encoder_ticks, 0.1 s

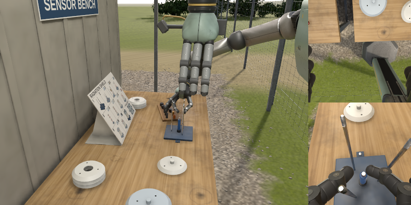R joints 66 44 -91 53 -60 47 94, 573 -264 134, -4 76 -64, 100 8 4, 16, tips 0 -18 144, 23 83 143, 0 16 146, -23 81 143. L joints 156 51 -139 113 -84 36 -134, 447 351 497, 0 0 -100, 0 -100 0, 126, tips 0 76 145, 23 -74 147, 0 -74 147, -23 -74 147. Torso joints 938. Base. Camera 398 915 660, 25 -89 -38, -96 -26 0
2796,2552,1016,2646,1365,2578,3117,16,0,-18,144,23,83,143,0,16,146,-23,81,143,3824,2632,463,3331,1088,2459,525,126,0,76,145,23,-74,147,0,-74,147,-23,-74,147,938,0,0,2048

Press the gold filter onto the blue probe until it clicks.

2939,2540,882,2719,1297,2535,3067,22,0,-20,144,23,96,134,0,19,146,-23,96,134,3824,2633,463,3332,1088,2458,525,126,0,76,145,23,-74,147,0,-74,147,-23,-74,147,938,0,0,2048
